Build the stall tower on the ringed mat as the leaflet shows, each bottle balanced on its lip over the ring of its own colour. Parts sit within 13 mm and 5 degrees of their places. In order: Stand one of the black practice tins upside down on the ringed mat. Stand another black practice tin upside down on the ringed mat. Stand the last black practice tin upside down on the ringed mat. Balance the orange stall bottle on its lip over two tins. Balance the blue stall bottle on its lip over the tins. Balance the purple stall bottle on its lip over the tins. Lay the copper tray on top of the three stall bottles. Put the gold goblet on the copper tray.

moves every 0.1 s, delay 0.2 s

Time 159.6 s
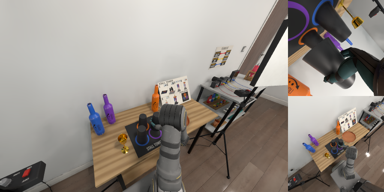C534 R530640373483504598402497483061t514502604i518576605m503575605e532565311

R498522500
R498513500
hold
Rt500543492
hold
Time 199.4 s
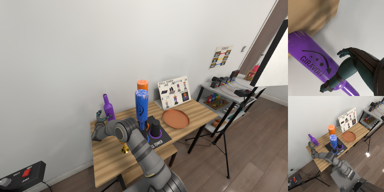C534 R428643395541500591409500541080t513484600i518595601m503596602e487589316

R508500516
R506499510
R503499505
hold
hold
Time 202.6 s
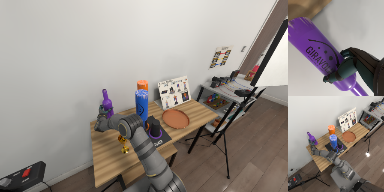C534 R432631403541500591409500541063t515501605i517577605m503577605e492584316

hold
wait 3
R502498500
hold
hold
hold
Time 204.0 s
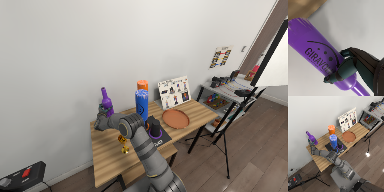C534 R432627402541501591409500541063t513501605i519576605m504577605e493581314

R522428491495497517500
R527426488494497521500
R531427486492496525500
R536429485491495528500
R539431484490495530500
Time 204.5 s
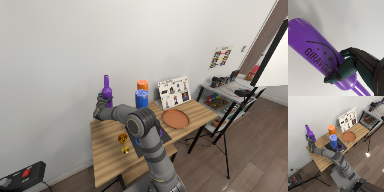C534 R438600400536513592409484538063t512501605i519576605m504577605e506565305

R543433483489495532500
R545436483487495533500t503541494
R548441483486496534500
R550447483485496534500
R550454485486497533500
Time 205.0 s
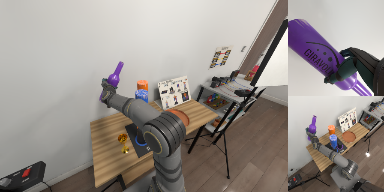C534 R454573393518538591420452536063t512501605i519576605m504577605e520553284

R550460486486497532500e504500461
R550466487486498530500
R551470488485498530500
R555475488484499530500
R558479488483499532500
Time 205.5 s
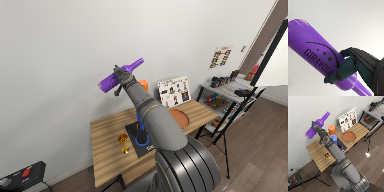C534 R473554386490558581447428545063t512501605i519576605m504577605e524552266

R561483488482500533500
R562487488482500533500t504542493i498471496m500485498
R560493489482500533500
R558498490482499533500
R554504491481498533500
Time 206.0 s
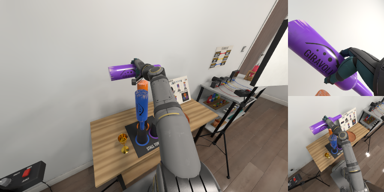C534 R498545380457564564484425564063t511501605i518576605m504577605e522553258

R550510493481497533500t506542493
R545517494481497533500
R540524495481496533500
R535531496481495532500
R529537496481494532500
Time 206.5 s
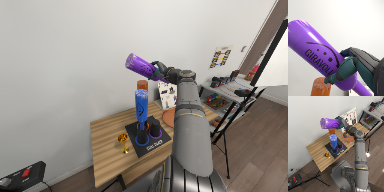C534 R516547375430552549511441580063t511501605i517576605m503577605e524553260

R524545497481493531500
R520552498481492531500
R516560498481491529500
R513565498482492526500
R508564498485493520500
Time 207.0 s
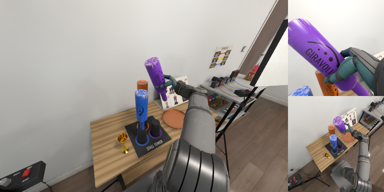C534 R528563373408525531524473593063t512501605i517576605m503577605e528552267

R503559498489495515500
R499549498493496509500
R497541498496498505500
R497531499498499502500
R497522499
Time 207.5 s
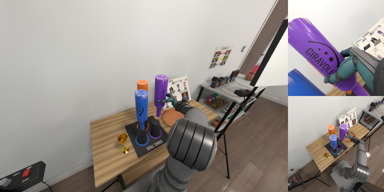C534 R530587371402501519519498598063t512501605i517576605m503577605e532553281

R498512500
hold
hold
hold
hold
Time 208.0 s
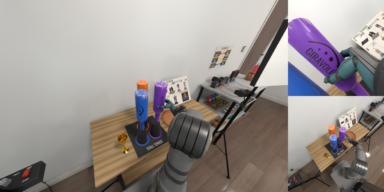C534 R530597371402500518518500598063t512501605i517576605m503577605e534554286

hold
hold
R499500501
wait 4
R499503501
R498508501
R498511501
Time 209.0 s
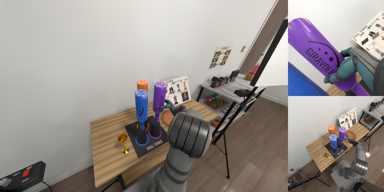C534 R529597371402500518518500598063t512501605i517576605m503577605e534554286

R498511501
R499509501501500499500
R499507501
hold
hold
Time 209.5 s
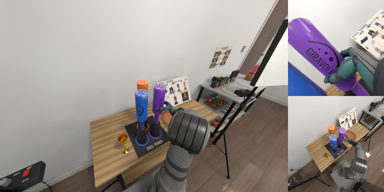C534 R529601371402500518518500598063t512501605i517576605m503577605e534554288

R500501500
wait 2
Rt501522500i500485500m500492500
Rt499500500i499500500m499500500
Rt500499500i500501500m500501500
Rt500499500i499501500m500501500
Rt500499500i500501500m500502500
Rt500498500i500502500m500503500
Rt500492499i500507500m500510500
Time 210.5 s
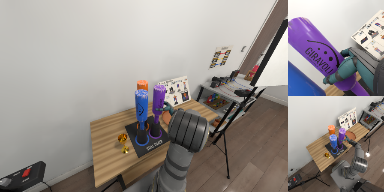C534 R529602371402501518518499598068t514498605i517579605m504579605e535555289

Rt500487496i500517496m500514498
Rt499488495i500514495m500513496
Ri500508496
Ri500501498
Rt500499500
hold
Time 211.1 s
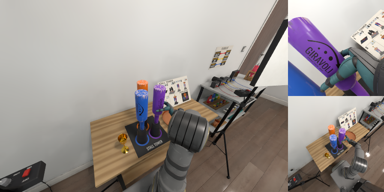C534 R529602371402501518518499598080t513484600i517594602m503594602e535555289

hold
hold
Rt500500499
hold
Ri501503498
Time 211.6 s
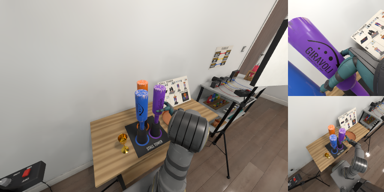C534 R529602371402501518518499598080t513483600i517592603m503596602e535555289

Ri501503498
Ri500503498
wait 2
R510500499498500500500
R522501497495501500500
R533501495489503499500
R537502493482506498500
R534502494475508498500
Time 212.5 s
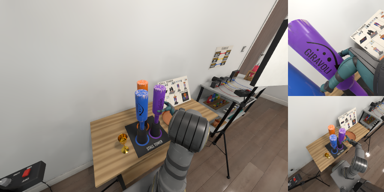C534 R531602371402501518518501598080t513484600i517592603m503596602e535555289

R529504495470511498500
R523504496467513497500
R518504497467515497500
R516504497467516498500
R515505498468517498500
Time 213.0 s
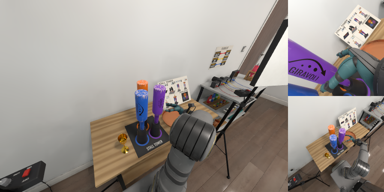C534 R545604369404511527529534589080t513484600i517592603m503596602e534553283

R515506499469518498500
R515506499470518498500
R515507499471518498500
R516508500471519498500i501503498
R517510500471520497500i501503498
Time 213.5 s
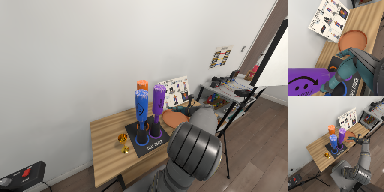C534 R551607368413529540548568556080t513484600i517592603m503596602e532552276

R518512500470521497500i500503498
R520514501471522496500
R521516502471522495500
R522518503472523493500
R522520503472523492500
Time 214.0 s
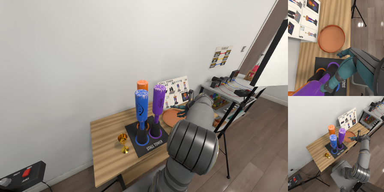C534 R559612368427550546559580509080t513484600i517592603m503596602e532552279

R522522504473524491500
R522524506473524490500e508513538
R522526507474524489500
R522529508475524488500
R522531509476524487500
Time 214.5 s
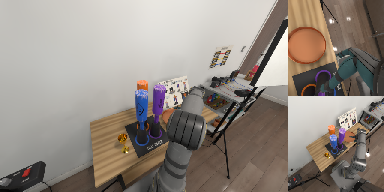C534 R569621369448575542561567458080t513484600i517592603m503596602e534555292

R522533510476524485500
R523536511477523484500
R523539512478522484500
R523542513480520485500
R522544513482517487500
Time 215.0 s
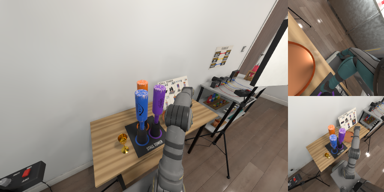C534 R579635372476594524549533420080t513484600i517592603m503596602e537567313

R519542511487513489500i501503498
R516538509491508492500i501503498
R512530507495505495500
R508523505
R505514503
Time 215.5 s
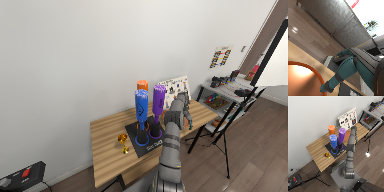C534 R589652375497600504532504405080t513484600i518592603m503596602e543592330

hold
hold
hold
hold
R500511500t500505503i500492502m500495503
R500521501t500510505i500487502m500490504
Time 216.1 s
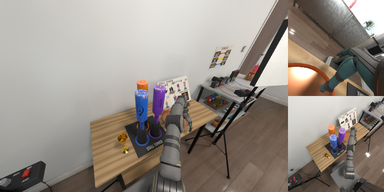C534 R591659377499600502530502405080t513484600i518592603m503596602e545599332

R499530501t500510504i500487501m500489503
R499530501t500511502i500491499m500489501
R499526500t500509501i500498499m500488500
R500521499t500505500i500496500m500489500
R502513494t500505500m500495500
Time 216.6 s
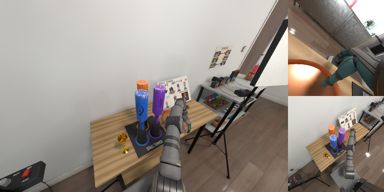C534 R591667377499600501530502405073t513494604i518576605m504584605e546603333

R504506487t500505500m500496500
R507501480t500505500
R508499474t500504500i500497500
R510499468t501516500i500490500m500495500
R511499462t501527497i500482498m500491499
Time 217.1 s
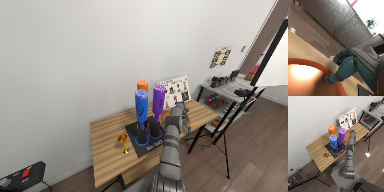C534 R592672374499600502530502405057t513503604i518573605m504573605e545601332

R512499459t500501500i500503500m500501500
R512499459t499492500
R511500463t499486501
R510500466t500494500
R509500472t500498500e503485490
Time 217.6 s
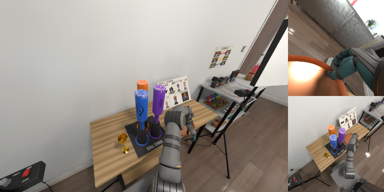C534 R598672357499600502530502405050t513508605i518570605m504572605e543587327

R507500476i500501500
R506500481t500502500
R504500486500500500500
R502499494504500501500t500504500
R500499501509500503500
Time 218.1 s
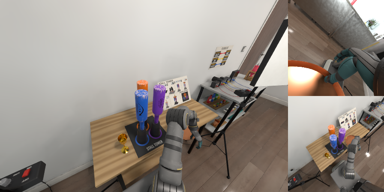C534 R601672347499600502530502405058t512502604i518572605m504573605e544582324

R498500506514500505500t501504500
R497501508519500506500
R496501510523500507500t500501500
R496502511527500509500
R496503512529500510500t500499500
